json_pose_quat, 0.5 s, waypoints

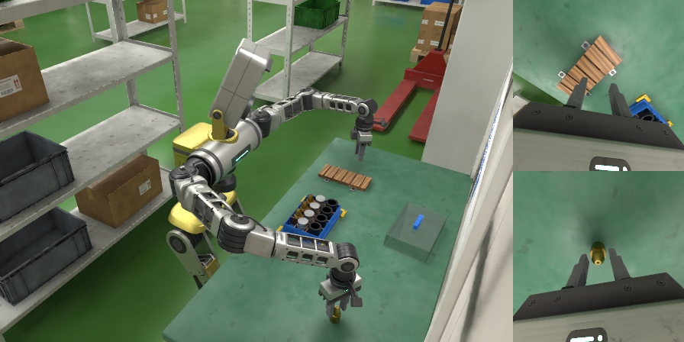R 573 -231 50, 0 0 -100, -51 -86 0, 38. L 390 449 142, 0 0 -100, 51 -86 0, 40. Base. Camera 758 -1018 1059, -41 71 -57, 86 51 1
{"right": {"position": [0.573, -0.231, 0.050], "rotation": [0.001, -0.965, 0.263, 0.000], "gripper": 0.038}, "left": {"position": [0.390, 0.449, 0.142], "rotation": [0.001, 0.964, 0.265, -0.001], "gripper": 0.040}, "base": [0.000, 0.000, 0.000]}

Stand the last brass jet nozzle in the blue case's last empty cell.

{"right": {"position": [0.572, -0.230, 0.052], "gripper": 0.000}}
